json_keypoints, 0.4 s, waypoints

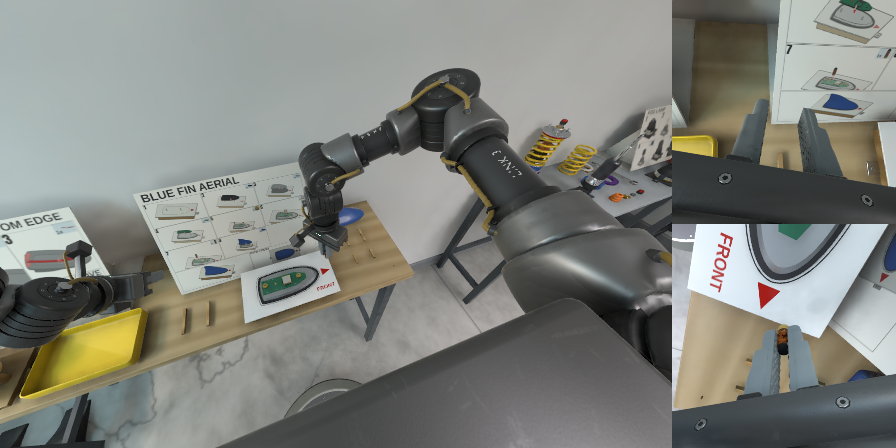R 482 -119 88, 1 -1 -100, 80 60 0, 9. L 513 308 146, 65 -14 -74, -21 -98 0, 28. Base. Camera 125 -25 627, 63 -22 -75, -32 -95 0
{"right": {"points": [480.9, -117.8, 207.6, 470.6, -127.6, 87.6, 493.9, -110.0, 87.7]}, "left": {"points": [434.0, 324.7, 235.6, 507.5, 284.4, 146.3, 517.6, 331.8, 146.4]}, "base": [0.0, 0.0, 0.000]}

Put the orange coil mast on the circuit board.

{"right": {"points": [478.9, -18.8, 213.4, 473.3, -31.6, 93.4, 487.1, -7.3, 93.4]}, "left": {"points": [433.7, 324.5, 235.8, 507.2, 284.1, 146.6, 517.3, 331.6, 146.6]}, "base": [0.1, 0.0, 0.000]}
